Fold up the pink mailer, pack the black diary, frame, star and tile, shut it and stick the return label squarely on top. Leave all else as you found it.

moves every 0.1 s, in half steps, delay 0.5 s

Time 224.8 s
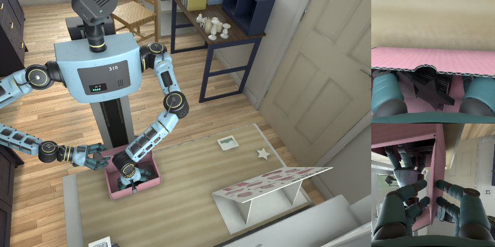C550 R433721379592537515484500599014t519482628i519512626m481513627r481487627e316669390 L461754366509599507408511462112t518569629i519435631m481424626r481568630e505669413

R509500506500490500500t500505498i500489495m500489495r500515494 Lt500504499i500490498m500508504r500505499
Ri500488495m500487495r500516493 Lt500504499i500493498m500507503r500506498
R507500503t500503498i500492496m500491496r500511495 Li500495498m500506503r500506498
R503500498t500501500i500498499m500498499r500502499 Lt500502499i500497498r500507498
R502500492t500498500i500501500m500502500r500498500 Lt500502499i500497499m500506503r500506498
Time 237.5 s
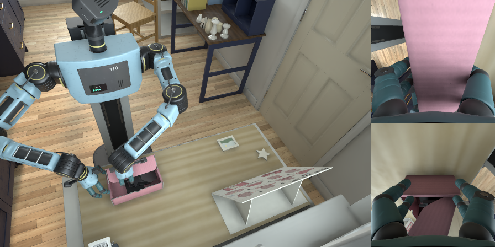C550 R429738357532594514462500592079t519452631i519548631m481548631r481453631e339677372 L453724365487594530536533412059t519537631i519462631m481463631r481536631e503657411

L505502497499500498500
Rm500499501r500499501 L506504494498500497500
L506504491495500496500t500501500
L507506488493500497500t499500500i500502500m500502500r500499500
Rm500498502 L507506488491500496500t500498500i500505500m500505500r500497500
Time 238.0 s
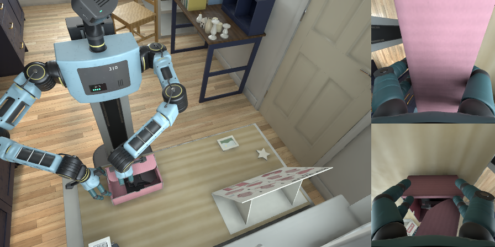C550 R430740356532594513462500593079t519452631i519548631m481548630r481452630e341678371 L453723365487595530536532412061t519538631i519461631m481462631r481538631e503657411

L508508486488500496500t500496500i500509500m500509500r500494500
L508510486488500496500t500495500i500513500m500512500r500492500
Rm500498502 L508514486488500496500i500512500m500512500
Rr500498501 Li500512500m500511500r500496500
Rm500498501 Lt500499500i500510500m500509500r500499500
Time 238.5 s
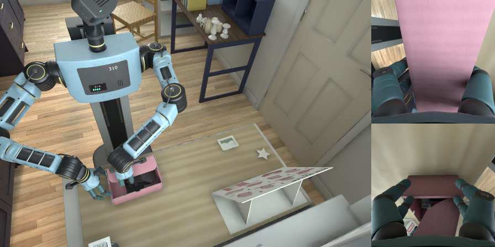C550 R430740356532594513462500593079t519452631i519548631m481549630r481453631e341678371 L453724364489595528536530412064t519539631i519459631m481459631r481538631e503657410

Lt500501500i500508500m500508500r500501500
Rm500497501r500498501 Li500508500m500507500
Lt500502500i500507500r500501500
Lt500500501i500508500
R503512505 Lt500498500i500511500m500510500r500496500
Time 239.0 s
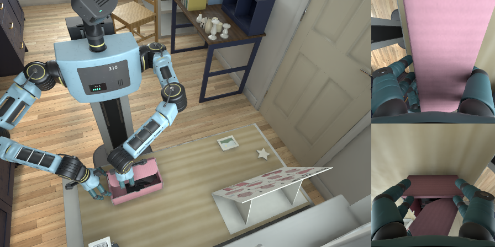C550 R430740356532594514462500593079t519452631i519548631m481549631r481452631e341678371 L454725361491597522537524410063t518535631i519457631m481457631r481534631e503657411

R499502503 Lt500494500i500517500m500516500r500492500
R498496501r500498501 Lt500492499i500521499m500520499r500489500
R496496498 L503506501t500494500i500518500m500517500r500491500
R497502499 Lt500499500i500509500m500508500r500497500
R502514503m500501499r500501499 Lt500503500i500500499m500499500r500503500
R505518504 Lt500506500i500498500m500498500r500505500
